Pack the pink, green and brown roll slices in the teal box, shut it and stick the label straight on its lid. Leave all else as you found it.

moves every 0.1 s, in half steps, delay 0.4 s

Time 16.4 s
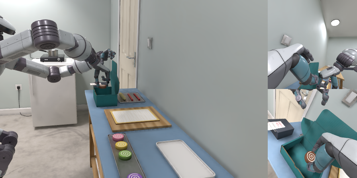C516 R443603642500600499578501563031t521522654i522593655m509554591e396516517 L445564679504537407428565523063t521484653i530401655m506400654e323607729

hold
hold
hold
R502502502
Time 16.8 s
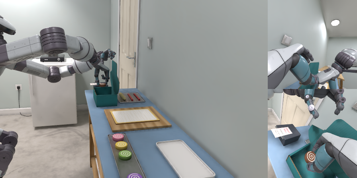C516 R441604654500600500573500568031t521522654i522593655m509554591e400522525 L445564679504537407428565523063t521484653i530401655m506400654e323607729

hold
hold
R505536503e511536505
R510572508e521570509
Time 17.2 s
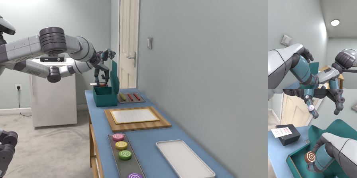C516 R441604654500600500574500568031t521522654i522593655m509554591e400522525 L445564679504537407428565523063t521484653i530401655m506400654e323607729

R514592509e520570513
R512582509500500500500e514550518
R505562505t501501500e509536514
R502544502
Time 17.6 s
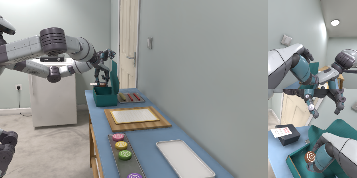C516 R441606655501600500574499568031t521522654i522593655m509554591e401525525 L445563679504537407428565523063t521484653i530401655m506400654e323607729

R502532500
R502530500
R500522500
R500512500
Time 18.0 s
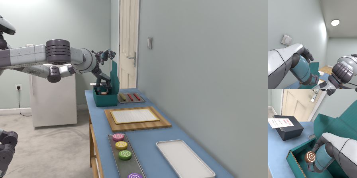C516 R443624657500600500573500568031t521522654i522593655m509554591e405537528 L445564679504537407427565523063t521484653i530401655m506400654e323607729

R500504500
hold
hold
hold
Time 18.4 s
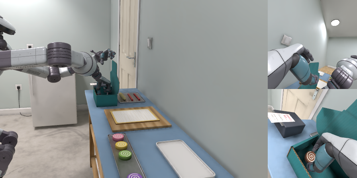C516 R443630657500600500574500568031t522522654i522593655m509554591e405540529 L445564679504537407428565523063t521484653i530401655m506400654e323607729

hold
hold
R498498498
Rt499501500
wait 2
Rt500501500i500499500
R500498500t501500500i500501500
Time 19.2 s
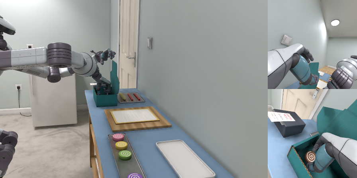C516 R443631657500600500574500568031t522522654i522593655m509554591e405540529 L445564679504537407428565523063t521484653i530401655m506400654e323607729

hold
R500496500t501499500i500501500
R500492500t500498500i500501500
R500482500t500498500i500501500
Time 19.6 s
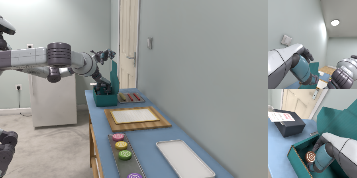C516 R443630656500600500574500568032t521522654i522593655m509554591e405540529 L445564679504537407428565523063t521484653i530401655m506400654e323607729

R498460500t500495500i500505500
R496438499t500493500i500508500m500500501
R494414499m500500502e490462488
R493402494e487456483
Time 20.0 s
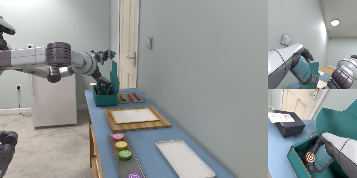C516 R443629656500600500574500568034t522520654i522594655m509554591e405539529 L445564679504537407428565523063t521484653i530401655m506400654e323607729

R496410481500502500500e485456476
R500428463500506502500e483464465
R507454440500510502500e482482445
R512474419500512500500e479494430
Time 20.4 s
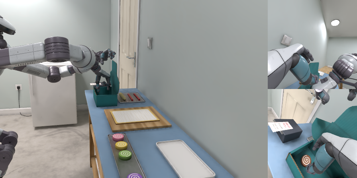C516 R443614656500600500574500568044t522514654i522602655m509554592e404533527 L445564679504537407428565523063t521484653i530401655m506400654e323607729

R516492401500516500500e475500421
R517498395500516500500e471504418
R518504393498516502500e469510417
R520504394498518502500e467512419
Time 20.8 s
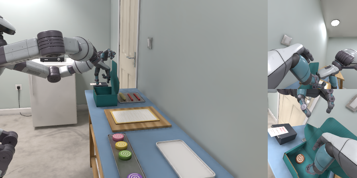C516 R443601646500600500577500564045t522513654i522602655m509554593e400526519 L445564679505537407428565523063t521484653i530401655m506400654e323607729

R520504394500518500500e463512420
R522504394500516500500e462518424
R522506392498516502500e461520428
R526504395498518502500e462520434
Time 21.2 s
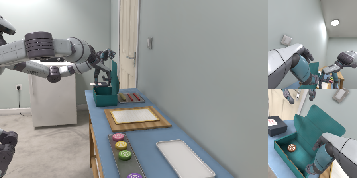C516 R447600623500600500584500554045t522513654i522602655m509554593e394527501 L445564679505537407428565523063t521484653i530401655m506400654e323607729

R526506395500518500500
R528506396500518500500
R530506396498518500500
R530508396498518500500
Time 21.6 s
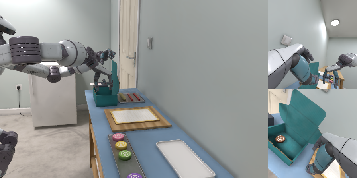C516 R452601600500600500591500543045t522513654i522602655m509554593e385531484 L445564679505537407428565523063t521484653i530401655m506400654e323607729

R530508396500518500500e460526452
R531508396500520500500e463530457
R533508397498520500500
R531508396498518500500
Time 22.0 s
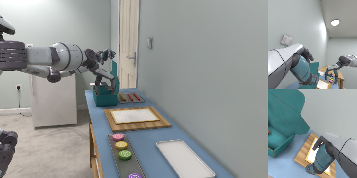C516 R458602578500600500595500530045t522513654i522602655m509554593e376535470 L445564679505537407428565523063t521484653i530401655m506400654e323607729

R531506396498518500500
R531506396500518500500
R531508396500518500500
R531508396498518500500
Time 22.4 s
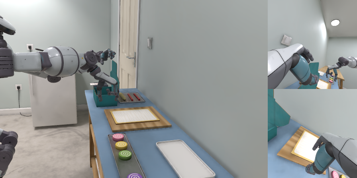C516 R464604555500600500599500516045t522513654i522602655m509554593e367540460 L445564679505537407428565523063t521484653i530401655m506400654e323607729

R531506396498520500500e478520481
R531506396500520500500e479520483
R531508396500518500500e481514485
R531508396498518500500e481512485
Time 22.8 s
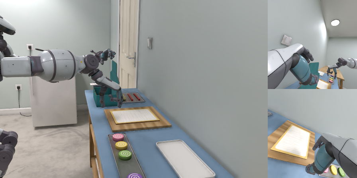C516 R471606532500600501600500503045t522513654i522602655m509554593e359544453 L445564679505537407428565523063t521484653i530401655m506400654e323607729

R531508398498518500500
R531508396498518500500
R531506396498520500500
R531506396498520498500
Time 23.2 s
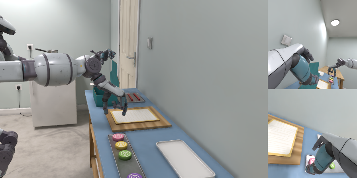C516 R478607510500600501599501488045t522513654i522602655m509554593e355548449 L445564679505537407428565523063t521484653i530401655m506400654e323607729

R531506396498518498500
R531508396498518500500
R531508396498518500500
R530506404498518500500
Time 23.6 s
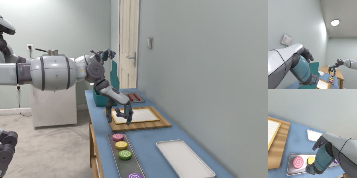C516 R484609487499600500597501474045t522513654i522602655m509554593e352549448 L445564679505537407428565523063t521484653i530401655m506400654e323607729

R518504440e509504504
R506502481
hold
hold
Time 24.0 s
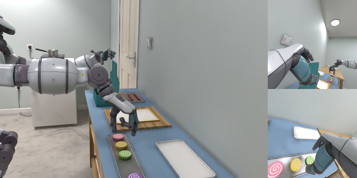C516 R491610464499600500592501462045t522513654i522602655m509554593e353549449 L445564679505537407428565523063t521484653i530401655m506400654e323607729

hold
hold
R501542496
R501580494
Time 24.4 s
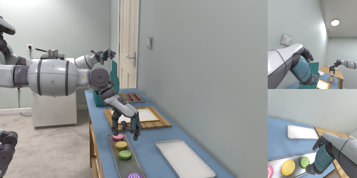C516 R493610459500600500591500459045t522513654i522602655m509554593e355549449 L445564679504537407428565523063t521484653i530401655m506400654e323607729

R501584494
R503562497
R500544498
R498532500
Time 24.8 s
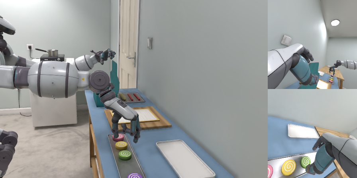C516 R493616459500600499591500459045t522513654i522602655m509554593e355549449 L445564679505537407428565523063t521484653i530401655m506400654e323607729

R498520500
hold
hold
hold
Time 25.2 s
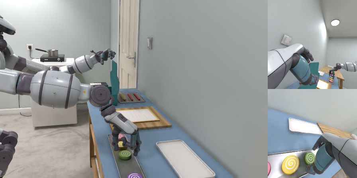C516 R493629458500600499591500459045t522513654i522602655m509554593e357551451 L445564679504537407428565523063t521484653i530401655m506400654e323607729

Rt500505500i500497500
Rt500506500i500496500
Ri500496500
Rt500504500i500495500
Rt500504500i500495500
Rt500499500i500499500
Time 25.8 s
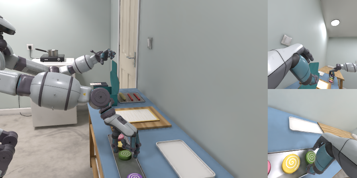C516 R493631458500600499591500459044t522514654i522602655m509554593e357551451 L445564679504537407428565523063t521484653i530401655m506400654e323607729

Rt500503499i500496499m500500499
Rt500507499i500492499m500500496
Rt500510499i501490499
Rm500500496
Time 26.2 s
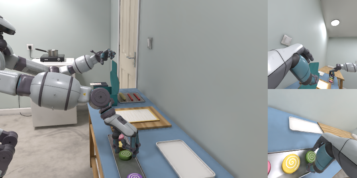C516 R493631458500600500591500459034t522521654i522595655m509554593e357552451 L445564679504537407428565523063t521484653i530401655m506400654e323607729

R500490502t501510499i501491499m500500496
R500472502t501507499i501494499m500500496
R497448512t500505499i500496499m500500496
R492426525t500503500i500497500m500500496
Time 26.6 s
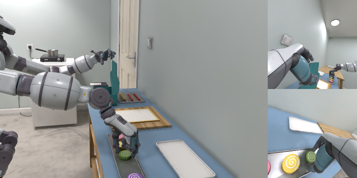C516 R493631458500600500591500459031t521522653i522593654m509554589e357552451 L445564679504537407428565523063t521484653i530401655m506400654e323607729

R486426546500496500500t500502500i500498500m500500499
R481444567500492500500t500501500i500499500m500500502
R477466585500488500500m500500504
R474482597502484500500t500501500m500500504e495502495
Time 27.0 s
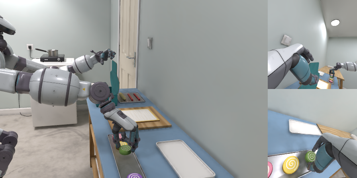C516 R492623460500600500591500459030t522523653i522592654m509555584e356551450 L445564679504537407428565523063t521484653i530401655m506400654e323607729

R470492604502480502500t500500499i500499500m500500503e498506498
R469494604500480502500m500500503
R470492606500480500500
R470492606502480500500m500500502
